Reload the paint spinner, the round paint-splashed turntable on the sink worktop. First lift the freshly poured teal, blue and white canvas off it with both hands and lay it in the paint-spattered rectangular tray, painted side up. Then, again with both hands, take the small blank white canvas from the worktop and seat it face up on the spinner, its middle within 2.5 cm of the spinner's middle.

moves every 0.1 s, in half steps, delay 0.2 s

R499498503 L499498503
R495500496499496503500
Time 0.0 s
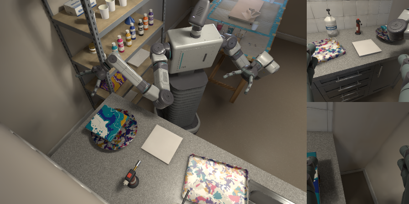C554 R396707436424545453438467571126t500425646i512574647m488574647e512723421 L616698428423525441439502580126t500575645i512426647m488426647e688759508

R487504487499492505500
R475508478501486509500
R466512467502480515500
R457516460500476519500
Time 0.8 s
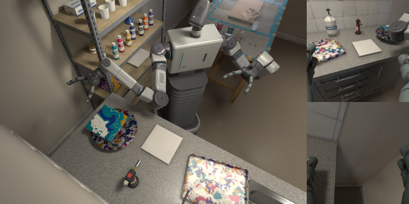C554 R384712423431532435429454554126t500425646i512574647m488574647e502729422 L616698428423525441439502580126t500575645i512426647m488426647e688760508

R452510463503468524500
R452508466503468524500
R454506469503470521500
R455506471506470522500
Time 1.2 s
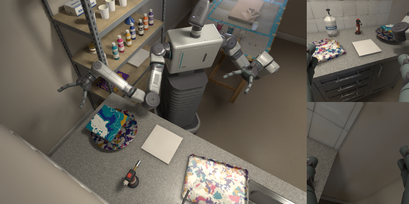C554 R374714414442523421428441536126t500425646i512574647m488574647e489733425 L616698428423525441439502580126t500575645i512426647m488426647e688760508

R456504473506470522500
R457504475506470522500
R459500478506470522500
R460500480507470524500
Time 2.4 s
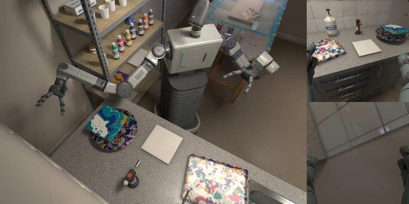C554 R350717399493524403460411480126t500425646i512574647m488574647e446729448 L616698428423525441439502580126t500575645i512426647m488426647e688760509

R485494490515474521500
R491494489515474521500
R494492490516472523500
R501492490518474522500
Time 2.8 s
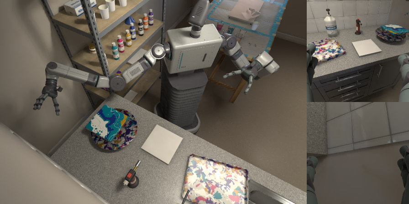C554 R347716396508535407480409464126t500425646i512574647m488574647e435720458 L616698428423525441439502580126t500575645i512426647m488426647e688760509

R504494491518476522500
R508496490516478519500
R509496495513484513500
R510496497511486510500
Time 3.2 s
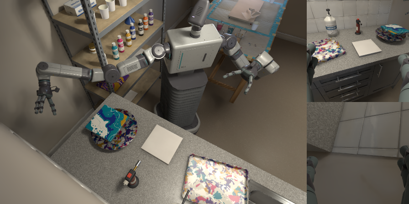C554 R348716393518549415502413451126t500425646i512574647m488574647e428708466 L616698428423525441439502580126t500575645i512426647m488426647e688760509

R511496496511488510500
R509496499510492508500e491474520
R510496497506494506500e494482513
R508498502505494504500e498482508
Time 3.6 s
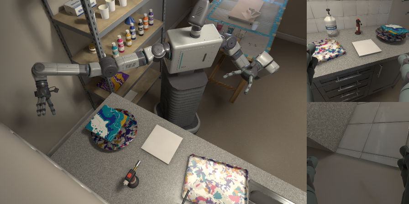C554 R349716392521557421512418444126t500425646i512574647m488574647e426701470 L616698428423525441439502580126t500575645i512426647m488426647e688760509

R510498501502496503500
R509498499502496503500e502490499 Le502500499
R511498498505496504500e500488496
R508496502505496504500e502484496 Le501496502
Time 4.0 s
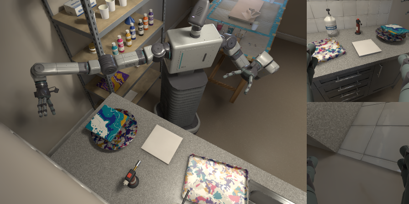C554 R350717391522559423516420443126t500425646i512574647m488574647e426699471 L616698428423525441439502580126t500575645i512426647m488426647e688760509

R512498497505494504500e505482492 Le502498499
R514498496505494504500e505480492 Le502500496
R511496498505496504500e505478492 Le501496497
R510498501507494508500e507476489 Le499504491
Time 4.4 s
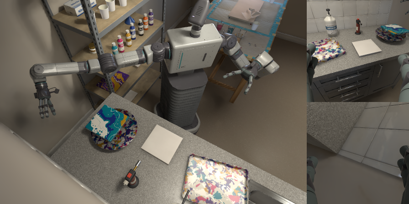C554 R352717390523563426521423440126t500425646i512574647m488574647e426695470 L616698428423525441439502580126t500575645i512426647m488426647e689759509

R523500496514488512500e505488492 Le498504492
R538500486522482517500e497512507
R551504481528480520500e491524517
R561508477530480519500e493522516
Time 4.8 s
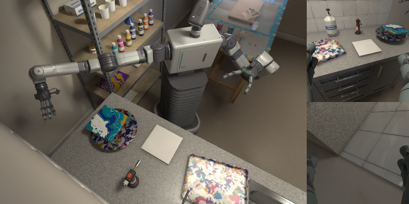C554 R356718388524572434532430435126t500425646i512574647m488574647e427693469 L616698428423526441439502580126t500575645i512426647m488426647e688759509

R566510474529482517500e496516509
R571512471529484517500e501512502
R578516470530484519500e502510492
R586516465530484519500e505506481
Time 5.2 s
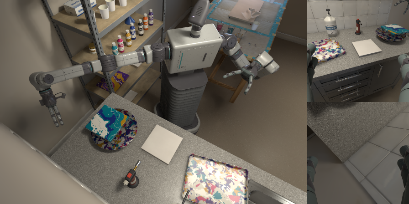C554 R368721383520587455549451428126t500425646i512574647m488574647e425697472 L616698428423526441439502580126t500575645i512426647m488426647e688760509

R591518462531488516500e510504473
R596520459531490516500e515502458
R595522460530490515500 L502498503
R592522459527490514500
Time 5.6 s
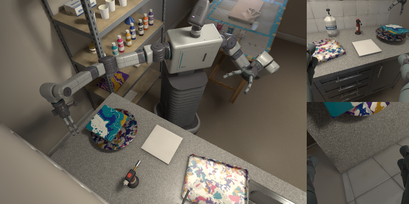C554 R387726375511597477561476424126t500425646i512574647m488574647e427698468 L616698428423526441439502580126t500575645i512426647m488426647e688759509

R583520464523494512500
R567516472520496509500
R548510483514498508500
R533506489509498504500
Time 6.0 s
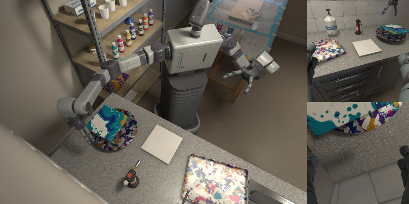C554 R404731367502600495566495425126t500425646i512574647m488574647e432699458 L616698428423526441439502580126t500575645i512426647m488426647e688759509

hold
hold
hold
hold
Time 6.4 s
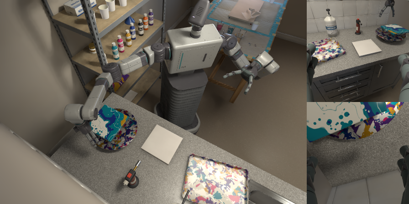C554 R408732365501600500567499425126t500425646i512574647m488574647e434699455 L616698428423526441439502580126t500575645i512426647m488426647e688759509

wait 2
R505494504 L505496504
R505492504
R503492505
hold
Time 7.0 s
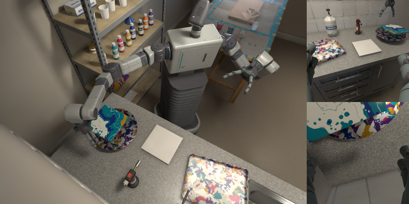C554 R408732365501600500567499425126t500425646i512574647m488574647e434699455 L616698428423526441439502580126t500575645i512426647m488426647e688759509

hold
L502498503
R503506501e504514491 L502508503e513498506
R503524501501500502500e505542485 L503524501e532502514
R504542502e506566483 L503542498e536514513
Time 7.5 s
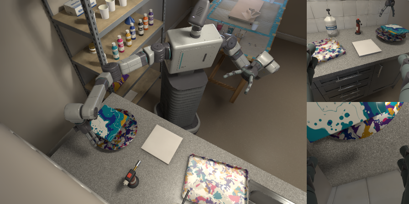C554 R408732365501600499567499425126t500425646i512574647m488574647e434700455 L616697428423525441439502580126t500575645i512426647m488426647e689759509

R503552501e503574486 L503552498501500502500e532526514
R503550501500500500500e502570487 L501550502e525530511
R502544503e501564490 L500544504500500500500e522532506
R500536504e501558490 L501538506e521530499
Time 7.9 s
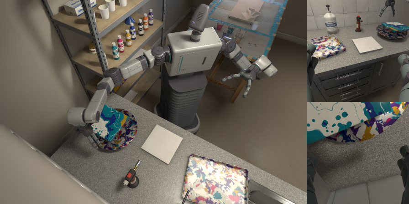C554 R408742365500600501567500425126t500425646i512574647m488574647e434715453 L617708427423526441439501579126t500575645i512426647m488426647e696764513

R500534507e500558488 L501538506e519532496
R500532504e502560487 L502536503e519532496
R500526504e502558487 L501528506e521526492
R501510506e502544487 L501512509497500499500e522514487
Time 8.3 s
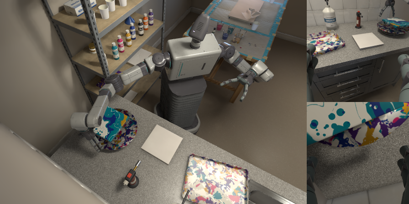C554 R408751365500600500567500425126t500425646i512574647m488574647e434727452 L616717428423526441439501579126t500575645i512426647m488426647e700771513

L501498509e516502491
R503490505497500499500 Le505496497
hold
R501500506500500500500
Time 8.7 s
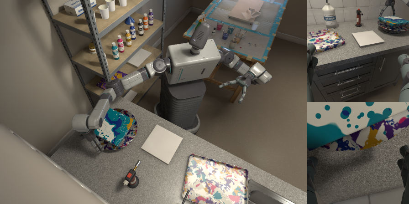C554 R408754365500600500567500425126t500425646i512574647m488574647e433732452 L616719428424526441439502579126t500575645i512426647m488426647e704772512

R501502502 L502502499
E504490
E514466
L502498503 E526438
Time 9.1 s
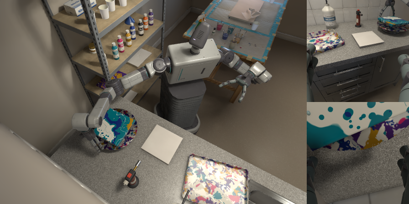C554 R408754366500600500567499425126t500425646i512574647m488574647e433732452 L616719428424526441439503579126t500575645i512426647m488426647e704772512

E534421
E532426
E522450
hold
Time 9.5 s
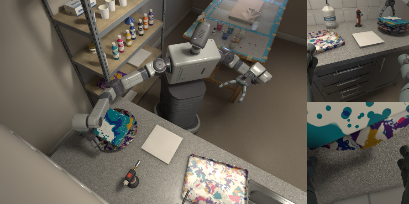C554 R408754365500600500567499425126t500425646i512574647m488574647e433732451 L616719428424526441439502579126t500575645i512426647m488426647e704772512

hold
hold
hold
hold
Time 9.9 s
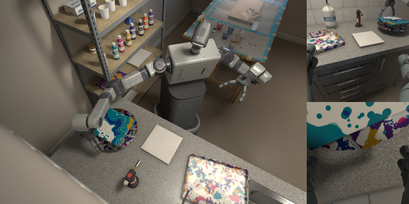C554 R408754365500600500567499425126t500425646i512574647m488574647e433732451 L616719428424526441439502579126t500575645i512426647m488426647e704772512

hold
R497498510499506503500
R489498515497512503500
R480498521496518506500
R476500527495524509500
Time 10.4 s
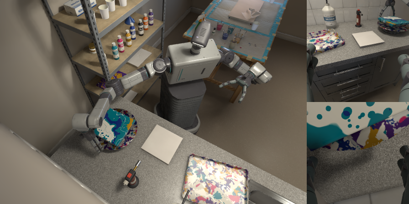C554 R407754366499600499564500423126t500425646i512574647m488574647e432732454 L616719428424526441439502579126t500575645i512426647m488426647e704772512

R474504534494528511500
R474506538492532512500
R479508540491532510500
R486512540493530509500
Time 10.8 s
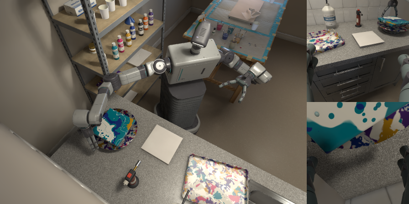C554 R402755371492600496550500413126t500425646i512574647m488574647e428728461 L616719428424526441439502579126t500575645i512426647m488426647e704772512

R492522533495524509500
R497534525496516506500
R504540516496508501500
R508536510
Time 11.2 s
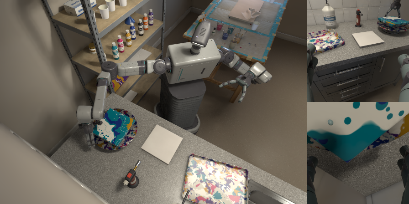C554 R398759378485599493532499405126t500425646i512574647m488574647e424716475 L616719428424526441439502579126t500575645i512426647m488426647e704772512

R519520510
R529504512
R541496518500500500500
R556498521
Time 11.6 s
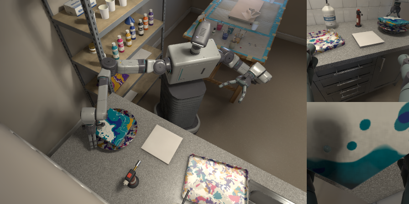C554 R400766380484598493530498405126t500424645i512574647m488574647e424712480 L616719428424526441439502579126t500575645i512426647m488426647e704772512

R566498526
R570498526i500497501
R564498526t500502501
R559498524i500496502 L501498502
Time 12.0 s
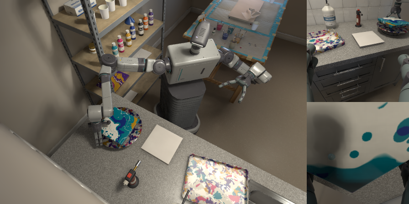C554 R411766384484598493530498405126t500424645i512576646m488574647e424707486 L616719428424526441439502579126t500575645i512426647m488426647e703772513

R554498524
R554498522i500496502
R551498521t500502501
R548498518i500494503
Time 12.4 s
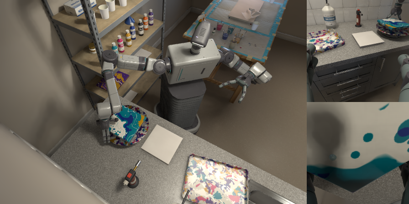C554 R420766388483598493529498404126t500424645i512577645m488574647e425704489 L616719428424526441439502579126t500575645i512426647m488426647e704772512

R536498514i500493503
Rt500503501i500492503
Ri500491503
hold
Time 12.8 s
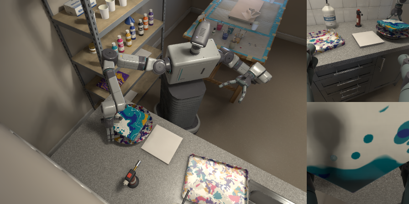C554 R426766390484598493529498404126t500424645i512577646m488574647e425703491 L616719428424526441439502579126t500575645i512426647m488426647e703772512

Ri500492503
Ri500492503
R503498501
R498498501i500491503
R492492497 L503498503
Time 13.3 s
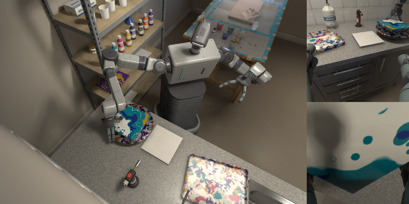C554 R426766390484599493529498404126t500424645i512575646m488574647e425703491 L616719428424526441439502579126t500575645i512426647m488426647e704772512

R487482494
R486462497t500501500
R491438499t500499500i500504499
R498434505499506496500t500498499i500506498 L483500500503502503500
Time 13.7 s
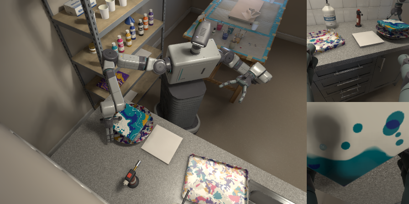C554 R424763389484599493530498405126t500427646i512567649m488574647e425703490 L617719428424526441439502579126t500575645i512426647m488426647e704772512

R503448512500516489500i500506498 L450502492510506505500
R503466518500522485500 L420504482516510507500
R504474520498524484500i500502499 L403506478516510507500
R505476524498524484500 L392506478513510506500e458500394
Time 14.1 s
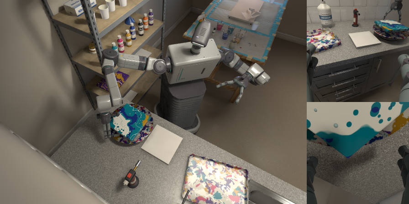C554 R424752391490599494521496402126t500425645i512573647m488574647e425703491 L607720426421527446442495582126t500575645i512426647m488426647e703769503

R506478528499522486500e500500517 L391504480513508506500e445502393
R508480527499520487500 L391506480513506506500
R508480525499518487500 L391506478511506506500
R508480525499518487500 L391506478511508506500
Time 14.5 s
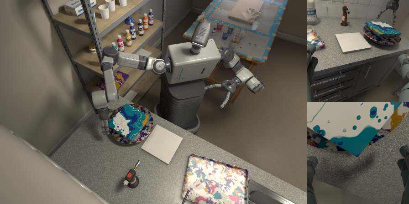C554 R425749395499600494506494400126t500425645i512574646m488574647e425702495 L587722422417529453447486584126t500575645i512426647m488426647e696769487

R508484525499516487500 L392506478510508505500
R508484525499516487500 L395506479510506505500
R508486527499516487500 L393506479510506505500
R508486527498516490500 L391506478510506505500e411502442
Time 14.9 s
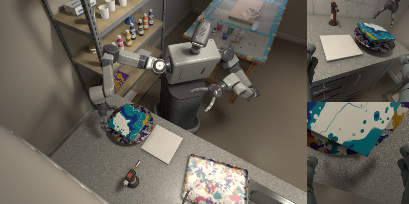C554 R426746400508599493491493401126t500425645i512574646m488574647e426700501 L561724416413529460453476585126t500575645i512426647m488426647e678768465

R508486525498516490500 L392506478509506505500
R506488526499518487500 L391508478509506505500
R508490527499516487500 L395508479510504505500
R508490527500516489500 L395508479511506506500
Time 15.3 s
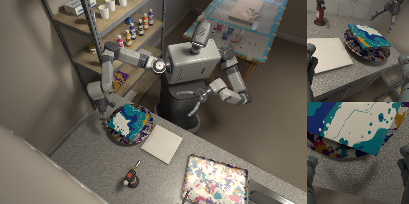C554 R428744404514599491480494402126t500425645i512574646m488574647e427699505 L540726411411529466458469585126t500575645i512426647m488426647e664768456

R508492527499518487500 L392508478511506506500
R508494525499518487500 L394510477511506506500e405494481
R508494525499518487500 L395508479510506505500e402492487
R508496525499520487500 L392510478511508506500
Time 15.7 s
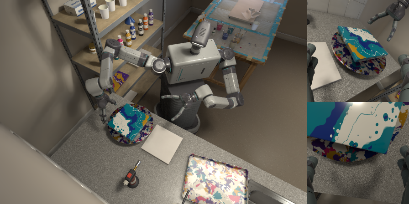C554 R429743410522597488466496406126t500425645i512574646m488574647e429698513 L514729406408529473463460584126t500575645i512426647m488426647e641765448

R506498526499522486500 L392510478513508506500
R506504526499522486500 L404512480514506508500e422470492
R507506523499520486500 L416512483514506508500e441460491
R507506519499518487500 L436510484511506506500e456460491
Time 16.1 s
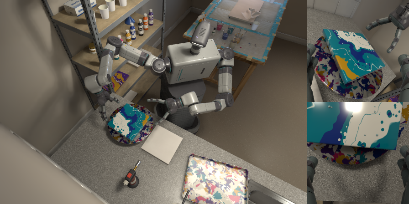C554 R430743415529594483452499412126t500425645i512574646m488574647e431697520 L492732401406527482470451582126t500575645i512426647m488426647e622761446

R505504513498514490500 L455506490509506505500e466468494
R504504509500510494500 L476502494e480482497
R501500504499504496500 Le489492500
L501496502
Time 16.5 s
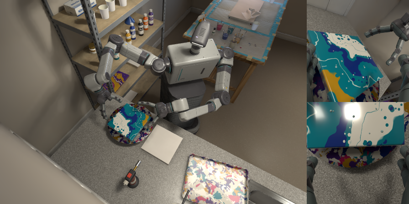C554 R431745417534592479443503418126t500425645i512574646m488574647e432698524 L481734398404525487475444579126t500575645i512426647m488426647e615755445

hold
hold
hold
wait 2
L501494504
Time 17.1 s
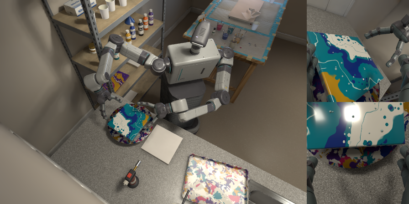C554 R431745417535591479443503418126t500425645i512574646m488574647e432698524 L481734398404525487475445579126t500575645i512426647m488426647e615754445

hold
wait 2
Re493514494
Re486536492
Re482550492
